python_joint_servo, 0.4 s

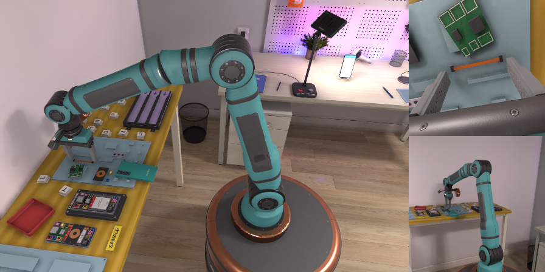R joints -17 12 100 0 68 96, 728 210 29, 0 0 -100, 98 19 0, 82. Camera 63 769 809, 24 -70 -67, -95 -32 0
arm.servo_j([-0.305, 0.215, 1.744, 0.000, 1.180, 1.680])
arm.gripper.move(0.082)

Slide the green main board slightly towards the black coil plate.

arm.servo_j([-0.357, 0.227, 1.681, -0.002, 1.233, 1.575])
arm.gripper.move(0.042)
